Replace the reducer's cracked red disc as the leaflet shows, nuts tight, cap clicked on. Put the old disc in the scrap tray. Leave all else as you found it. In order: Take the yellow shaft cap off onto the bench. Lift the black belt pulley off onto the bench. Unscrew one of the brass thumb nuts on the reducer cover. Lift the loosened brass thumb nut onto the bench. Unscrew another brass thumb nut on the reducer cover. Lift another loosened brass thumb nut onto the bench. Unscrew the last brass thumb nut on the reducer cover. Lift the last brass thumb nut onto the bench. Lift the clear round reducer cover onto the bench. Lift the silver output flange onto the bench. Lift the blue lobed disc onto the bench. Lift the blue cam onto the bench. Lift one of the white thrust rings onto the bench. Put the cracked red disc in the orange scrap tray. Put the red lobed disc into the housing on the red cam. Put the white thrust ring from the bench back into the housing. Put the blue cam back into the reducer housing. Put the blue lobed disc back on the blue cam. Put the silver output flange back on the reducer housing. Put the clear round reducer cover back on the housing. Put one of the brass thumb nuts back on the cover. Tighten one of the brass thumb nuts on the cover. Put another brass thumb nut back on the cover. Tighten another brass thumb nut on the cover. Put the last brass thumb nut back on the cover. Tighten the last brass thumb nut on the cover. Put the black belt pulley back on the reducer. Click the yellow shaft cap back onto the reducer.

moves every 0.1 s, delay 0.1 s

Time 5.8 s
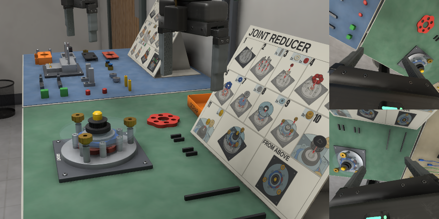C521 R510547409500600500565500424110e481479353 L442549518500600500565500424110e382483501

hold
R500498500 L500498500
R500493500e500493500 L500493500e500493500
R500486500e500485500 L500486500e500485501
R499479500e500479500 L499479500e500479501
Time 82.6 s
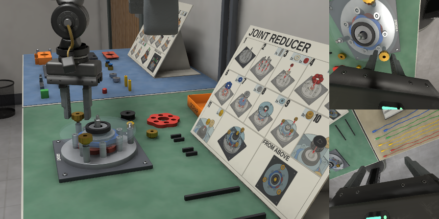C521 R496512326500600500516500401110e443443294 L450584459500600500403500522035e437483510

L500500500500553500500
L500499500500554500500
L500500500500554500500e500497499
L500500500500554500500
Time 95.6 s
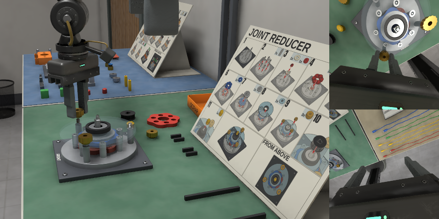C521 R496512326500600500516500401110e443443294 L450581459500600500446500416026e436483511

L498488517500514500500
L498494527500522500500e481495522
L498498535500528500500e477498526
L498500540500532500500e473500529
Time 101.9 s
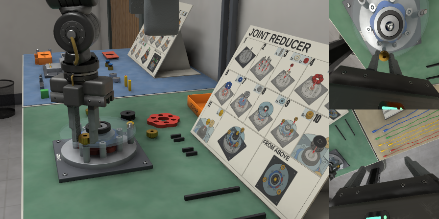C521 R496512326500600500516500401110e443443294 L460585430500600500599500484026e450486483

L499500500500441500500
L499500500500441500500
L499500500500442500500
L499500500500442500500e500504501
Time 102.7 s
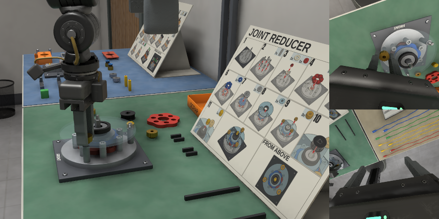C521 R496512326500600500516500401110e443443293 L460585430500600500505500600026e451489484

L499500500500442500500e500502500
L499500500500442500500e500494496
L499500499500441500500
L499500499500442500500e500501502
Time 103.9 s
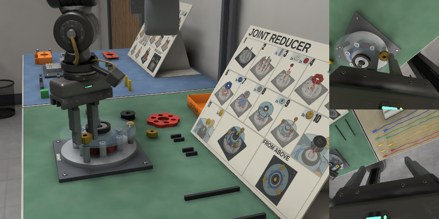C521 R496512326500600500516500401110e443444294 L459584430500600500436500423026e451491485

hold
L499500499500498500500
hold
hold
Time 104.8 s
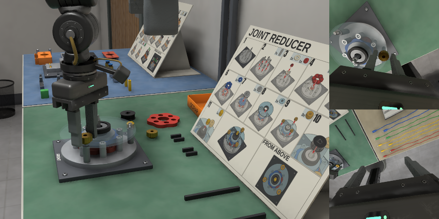C521 R496512326500600500516500401110e443443294 L459585430500600500454500411036e451490484

L500499500500523500500e500495497
L500500500500544500500
L500500500500556500500
L500500501500558500500e499492497
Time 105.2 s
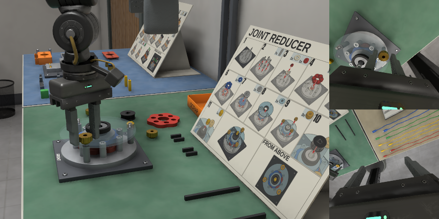C521 R496512326500600500516500401110e443443293 L459585430500600500422500438036e451488484

L500499500500558500500
L500500501500558500500
L500500500500558500500e499492496
L500500500500558500500
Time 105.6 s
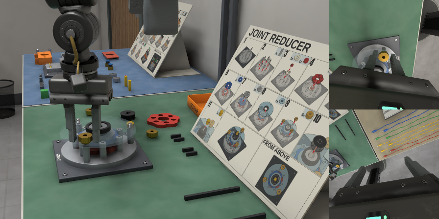C521 R496512326500600500516500401110e443443293 L459585430500600500401500516036e450485483

L500500500500558500500
L500500500500558500500e499492495
L500500500500558500500
L500499500500558500500e498489495
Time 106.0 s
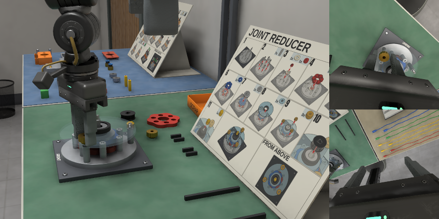C521 R496512326500600500516500401110e443443293 L459585430500600500445500584036e450482481

L500499500500558500500
L500500500500557500500
L500500500500558500500e499492496
L500500500500558500500
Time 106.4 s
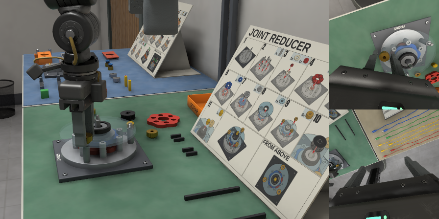C521 R496512326500600500516500401110e443443294 L459585430500600500525500597036e449478478

L500500500500558500500
L499500500499557500500e498492495
L500499501500558500500
L500499500500558500500
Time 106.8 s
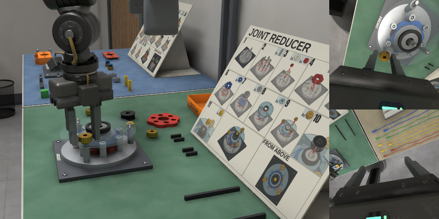C521 R496512326500600500516500401110e443443293 L459585430500600500589500546036e449475476

L500500500500558500500e499498499
L500500500500558500500e500502502
L500500501500558500500
L500500500500558500500
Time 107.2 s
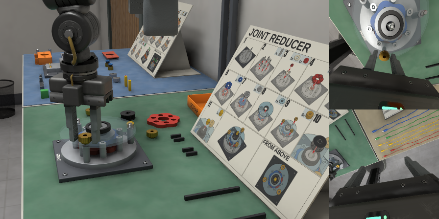C521 R496512326500600500516500401110e443443294 L459584430500600500594500465036e448474475

L500500500500557500500
L499500500500555500464e498492493
L499500500500535500500
hold
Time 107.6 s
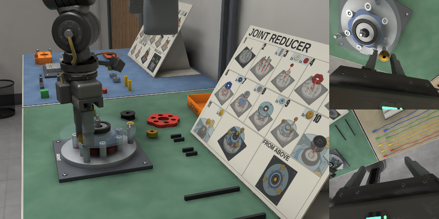C521 R496512326500600500516500401110e443443294 L459585430501600500542500409036e448472474

L500499500500502500500
hold
hold
L500499500500496500500
L500499500500477500500
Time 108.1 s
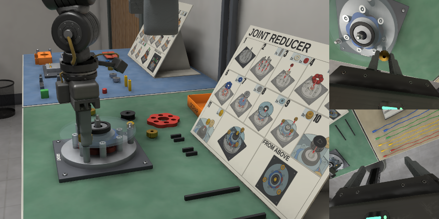C521 R496512326500600500516500401110e443443294 L459585430500600500537500407026e448471473

L500499500500455500500
L500499500500443500500
L500499501500442500500e501506506
L500499501500442500500
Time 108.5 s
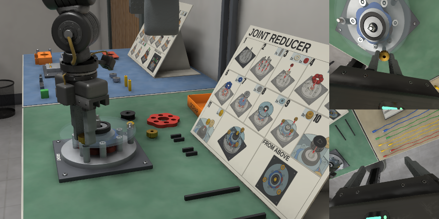C521 R496512326500600500516500401110e443443294 L459585430501600500572500431026e448473475

L500499501500442500500
L499499501500442500500
L499499501500442500500e501505506
L499499501499441500500
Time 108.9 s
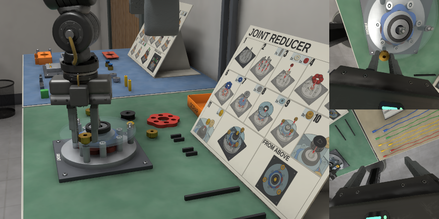C521 R496512326500600500516500401110e443443294 L460585430500600500599500517026e449477477

L499499501500442500500
L498499501500442500500e501507504
L498499501500442500500
L498499500500442500500
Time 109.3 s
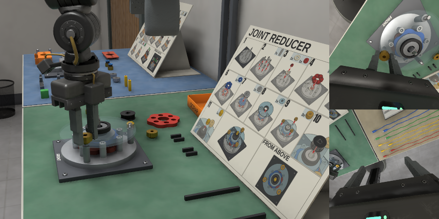C521 R497512326500600500516500401110e443443294 L460584430500600500553500585026e449480480

L498499500500442500500e501507504
L498499500500442500500
L498499500500442500500
L498499499499441500500e501507504
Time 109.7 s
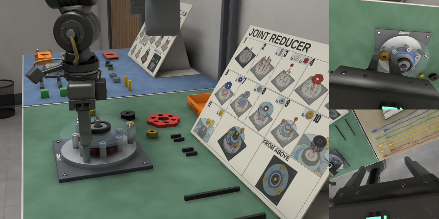C521 R497512326500600500516500401110e443443294 L460584430501600500473500596026e450483481

L498499499499442500500
L498499499499442500500
L498499499499441500500e500507504
L498499499499442500500
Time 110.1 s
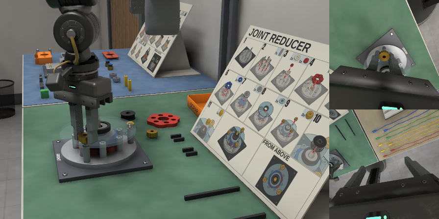C521 R497512326500600500516500401110e443443293 L460584430500600501410500544026e450486483

L499499498499443500500
L499499498499442500500e501508502
L499499498499442500500
L499499499500443500500
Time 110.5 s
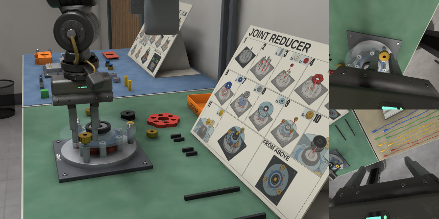C521 R496512326500600500516500401110e443443293 L459584430500600500407500463026e451489484

L500499499500446500500e500505502
L500499499500465499500
L500499499500486499500
hold
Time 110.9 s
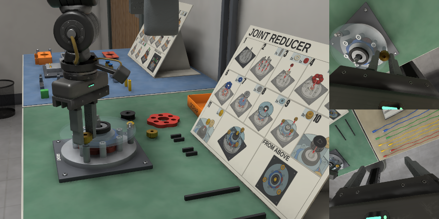C521 R496512326500600500516500401110e443443293 L459584430500600500453500412026e451491485

hold
L500499499500500500515
L500499499500500500509
hold
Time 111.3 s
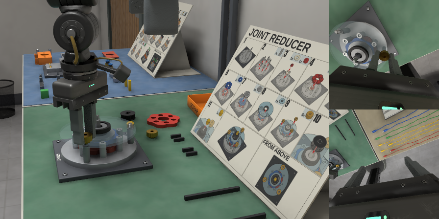C521 R496512326500600500516500401110e443443293 L459584430500600500456500410027e451492485

L500500500
L500500500500505500500
L500500501500524500500
L500500501500544500500
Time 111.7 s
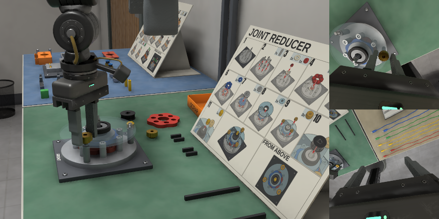C521 R496512326500600500516500401110e443443293 L459584430500600500450500413035e451491485

L499500500500555500500e499492498
L499500499500558500500
L500500500500558500500
L500500500500559500500e499490497
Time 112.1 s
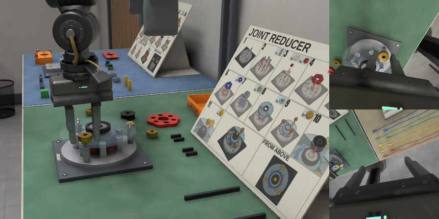C521 R496512326500600500516500401110e443443294 L459584430500600500404500473035e451489484

L500500500500558500500
L500500500500558500500
L500499500500558500500
L500499500500558500500e499492497
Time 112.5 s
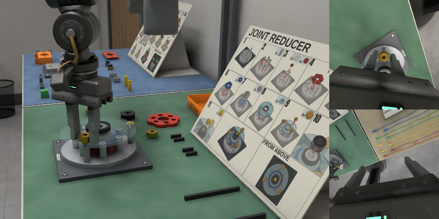C521 R496512326500600500516500401110e443443294 L459584430500600500410500544035e450486483

L500500500500558500500
L500500501500557500500
L500500500500558500500e499491496
L499500500500558500500
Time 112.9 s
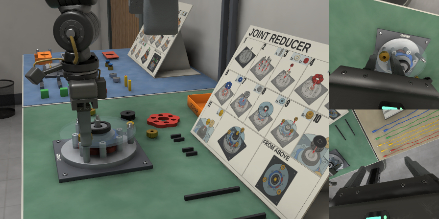C521 R496512326500600500516500401110e443443294 L460584430500600500483500599035e450483482

L499500500500558500500
L500499500500558500500e498490496
L500499500500558500500
L500500500500558500500
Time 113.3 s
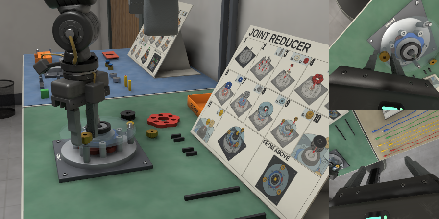C521 R496512326500600500516500401110e443443294 L459584430500600500553500585035e449479479

L500500500500558500500
L500500500500558500500e499492495
L500500500500558500500
L500500500500558500500e498490494
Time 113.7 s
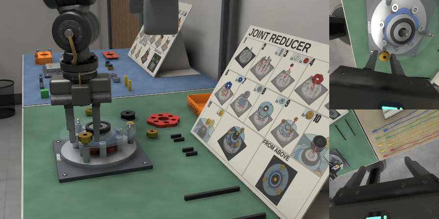C521 R496512326500600500516500401110e443443294 L459584430500600500600500507035e449477477

L500500500500558500500
L500499500500558500500
L500499500500558500500
L500500501500554500465e498492493
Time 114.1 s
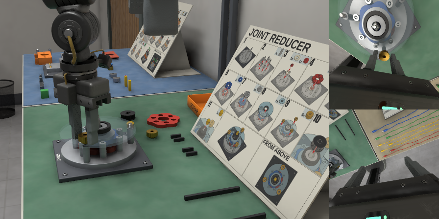C521 R496512326500600500516500401110e443443294 L459584430501600500579500439035e448473475

L499500500500535501500
hold
L500500500500502500500
L500500500500496500500
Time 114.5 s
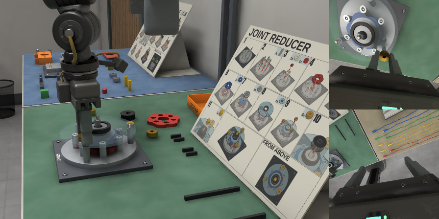C521 R496512326500600500516500401110e443443294 L459584430500600500538500408027e448471473

L500499500500477500500
L500499500500456500500
L500499500500444500500
L499499500500441500500e501506505
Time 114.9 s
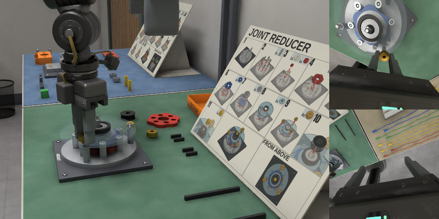C521 R496512326500600500516500401110e443443293 L459584430500600500572500431027e448472474

L499499500500442500500
L499499500500442500500
L499499500500441500500
L499499500500442500500e501505505
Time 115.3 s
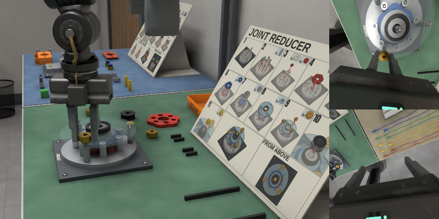C521 R496512326500600500516500401110e443443294 L460584430500600500600500507027e449476477

L499499500500441500500
L499499500500442500500
L499499500500441500500
L499499500500442500500e501506504
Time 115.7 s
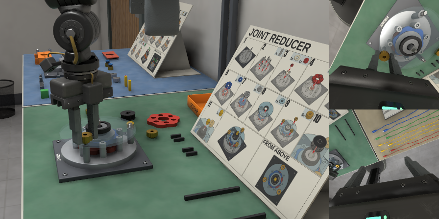C521 R496512326500600500516500401110e443443294 L460584430500600500561500579027e449479479

L499499500500442500500
L499499500500441500500
L499499500500441500500e501507505
L499499500500442500500
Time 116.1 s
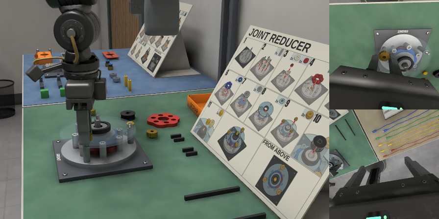C521 R496512326500600500516500401110e443443294 L460584430500600500492500600027e450482481

L499499500500442500500
L499499499500442500500e501507502
L499499499500442500500
L499499499500441500500
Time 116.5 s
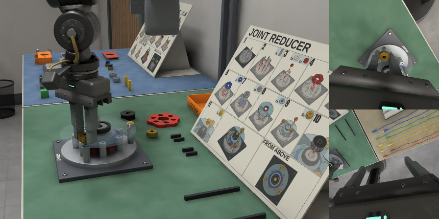C521 R496512326500600500516500401110e443443293 L460584430500600500415500553027e450485483

L499499499500442500500e500505504
L499499499500441500500
L499499499500442500500
L499499499500442500500
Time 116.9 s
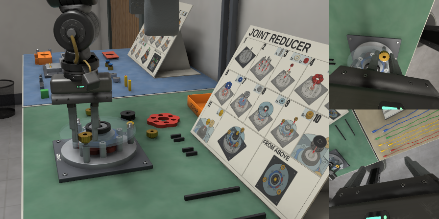C521 R496512326500600500516500401110e443443294 L460584430500600500404500472027e450488484

L499499499500442500500e501506501
L499499499500445500500
L499499499500466500500
L499499499500486500500
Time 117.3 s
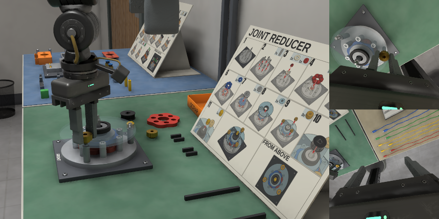C521 R496512326500600500516500401110e443443293 L459584430500600500451500413027e451491485

hold
hold
L500500499500500500515
L500500499500500500509
hold
